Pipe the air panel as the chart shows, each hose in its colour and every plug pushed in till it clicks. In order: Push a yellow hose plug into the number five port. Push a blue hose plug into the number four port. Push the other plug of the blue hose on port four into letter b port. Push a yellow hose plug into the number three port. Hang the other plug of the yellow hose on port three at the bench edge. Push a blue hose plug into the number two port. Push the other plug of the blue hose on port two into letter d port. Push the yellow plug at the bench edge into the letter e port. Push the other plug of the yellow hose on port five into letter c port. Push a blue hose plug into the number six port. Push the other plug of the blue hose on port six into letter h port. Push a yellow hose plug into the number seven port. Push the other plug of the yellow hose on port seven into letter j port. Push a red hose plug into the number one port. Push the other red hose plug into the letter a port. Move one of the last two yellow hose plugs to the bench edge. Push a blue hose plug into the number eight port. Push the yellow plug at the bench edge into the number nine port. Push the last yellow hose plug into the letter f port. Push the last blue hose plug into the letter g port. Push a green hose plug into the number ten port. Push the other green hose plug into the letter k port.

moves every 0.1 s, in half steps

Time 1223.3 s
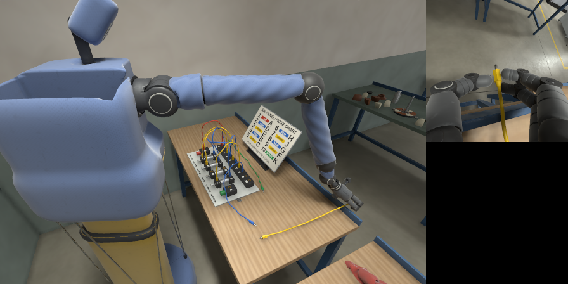C534 R689741447569572494524469408014t500480659i515516660m485516660e588573452

Rt500504500i500495500m500495500
Rt500504500
Rt500504500
Rt500502498i500497498m500497498
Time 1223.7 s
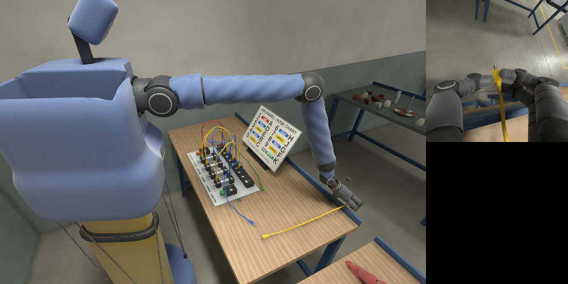C534 R689741447569572494524469408006t500484659i515513660m485512660e588573452

Rt500509494i500491495m500492495
Rt500514490i500486492m500487493
Rt500514492i500487494m500489495
Rt500512494i500487494m500494498
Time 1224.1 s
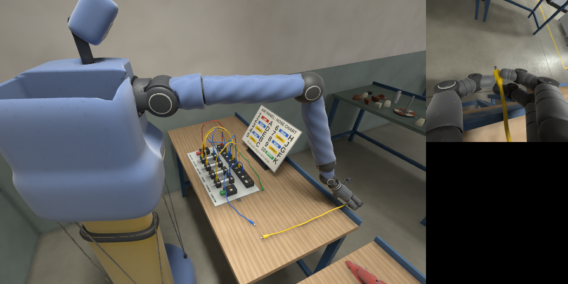C534 R689741447569572494524469408000t500486657i515514661m485503655e588573452

Rt500509495i500487494m500499501
Rt500507497i500488495m500501502
Rt500505498i500490495m500502502
Rt500504498i500491495m500503502
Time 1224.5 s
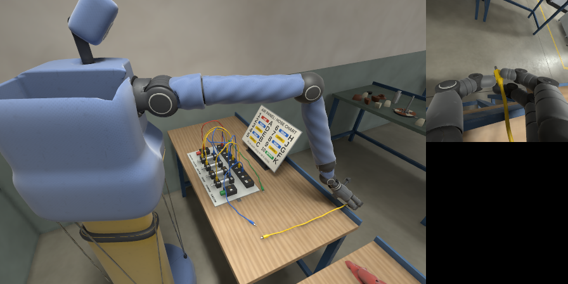C534 R689741447569572494524469408000t500487658i515515663m485503657e588573452

Rt500503499i500491496m500503502
Rt500502499i500492496m500503502
Rm500503502
Ri500493497
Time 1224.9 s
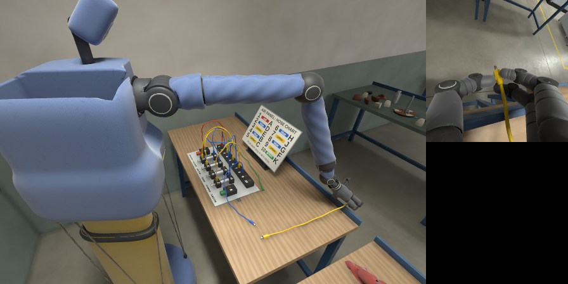C534 R689741447569572494524469408000t500486659i515514663m485504658e588573452

Rt500501500
hold
hold
R500480500i500494497m500502501
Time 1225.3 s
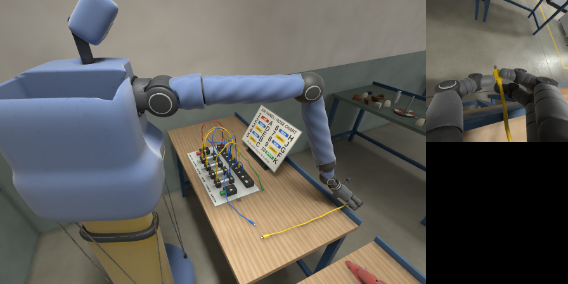C534 R689741447569572494524469408001t500486659i515513663m485505659e588573452

R500460500501502503500
R500434500502502505500
R496416500503504508500
R484398498504504510500
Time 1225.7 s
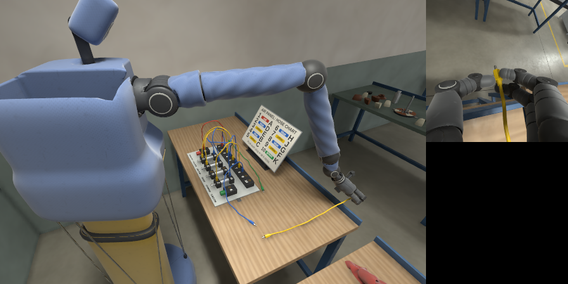C534 R689730448567574494523471407002t500486659i515513663m485506659e587561451

R470388494507506516500e484398487
R455386493506508517500
R443390496507508520500
R429402499506510522500
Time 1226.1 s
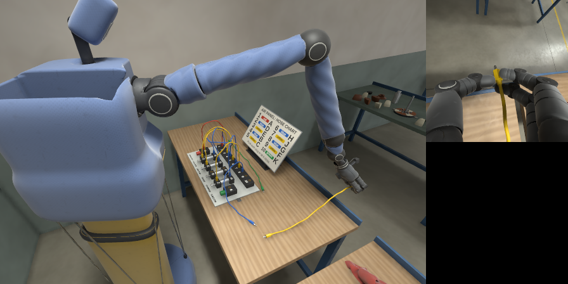C534 R680708447558581494522477405002t500486659i515513663m485506659e582536449

R420410504508510523500
R412422510508510523500
R406430514505512524500e466424484
R400440518505512526500
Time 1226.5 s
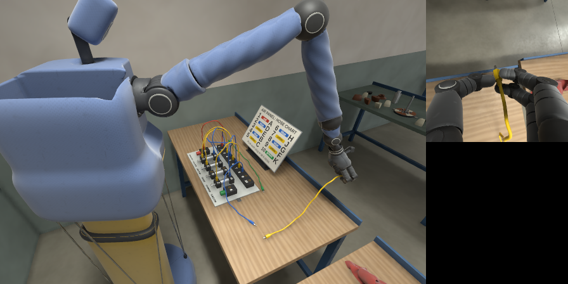C534 R660690450544590494517486402002t500486659i515513663m485506659e573515446

R399446521507512526500
R395452524506514528500
R393458525506514528500
R392466527504514528500
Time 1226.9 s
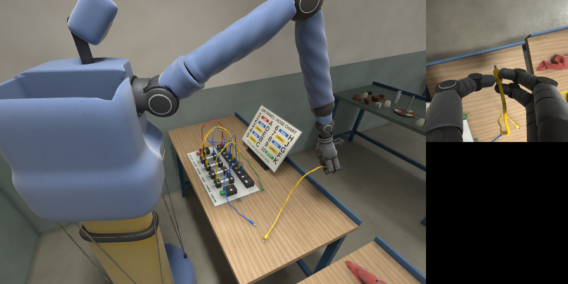C534 R638681455527596495510492401002t500486659i515513663m485506659e565501444

R392472527504514528500
R390478527503514529500
R390482527503514529500e489486485
R389492524503514529500
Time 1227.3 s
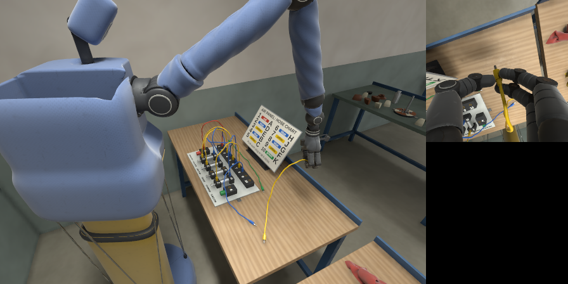C534 R615677461508600496501496400002t500486659i515513663m485506659e559493441

R387502523501514529500
R390516527501514529500
R394526533499516528500
R399538541499514528500
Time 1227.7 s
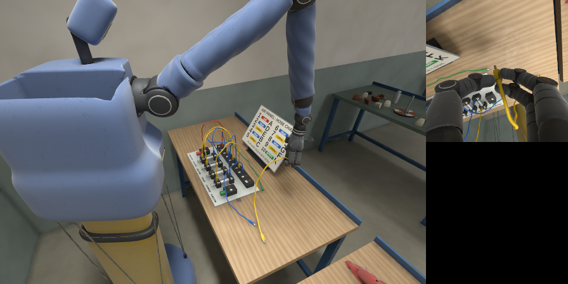C534 R593681467489599496492495400002t500485659i515513663m485506659e560494440

R404546545499514528500
R408550551498512525500
R412552557499512523500
R415554560499512523500
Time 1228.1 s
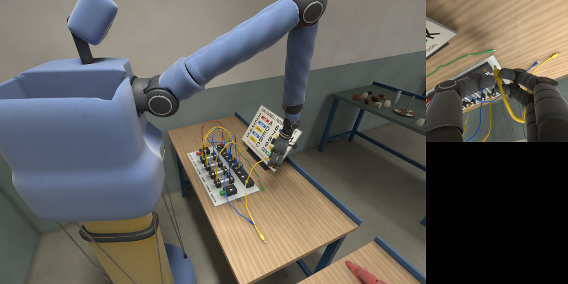C534 R574692478472596497484493402002t500485659i515513663m485506659e567504442

R418554559497512523500
R419558560498510521500
R421562561499510519500
R424568560498508516500
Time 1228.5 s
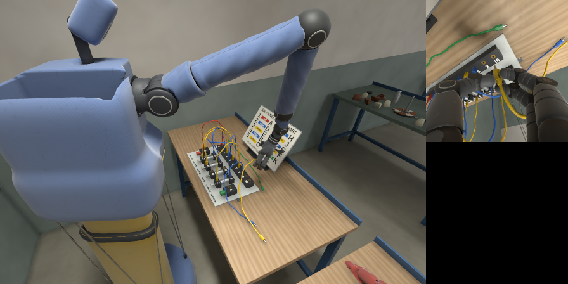C534 R558705491458591498478488403002t500485659i515513663m485507659e576522445

R429570558498508516500
R444570547497506512500
R461562532499504508500
R475550518500502504500
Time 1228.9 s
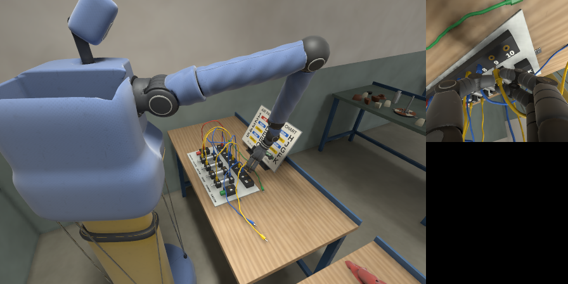C534 R547719500451587498476484404002t500485659i515513663m485507659e583541449

R487536506
R492518499
hold
hold
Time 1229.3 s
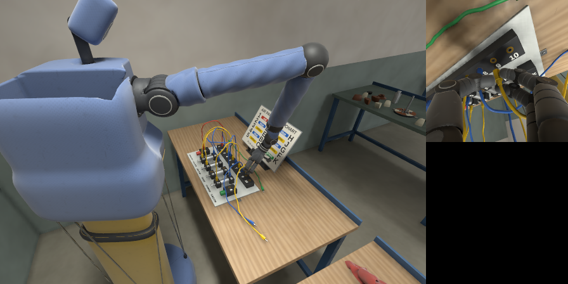C534 R546723501450587498476484404002t500485659i515513663m485507659e585547451

hold
hold
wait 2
R501508503490500498500
R503514508480500496500
